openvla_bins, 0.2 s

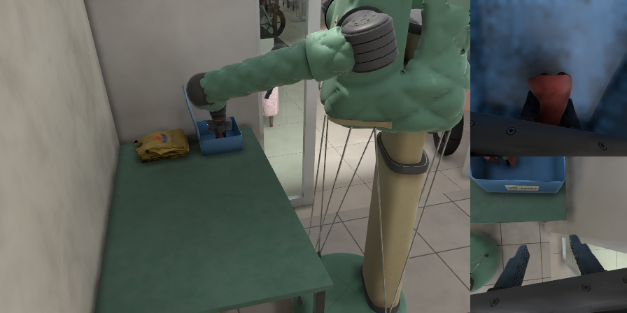R 143 -316 1914, -30 76 57, -36 -65 67, 60. L -68 -68 1905, 7 86 50, 98 -15 14, 20. Base. Camera 923, -7 -86 -50

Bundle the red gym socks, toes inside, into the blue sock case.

128 128 128 128 128 128 140 129 132 125 128 128 128 44 128 128 128
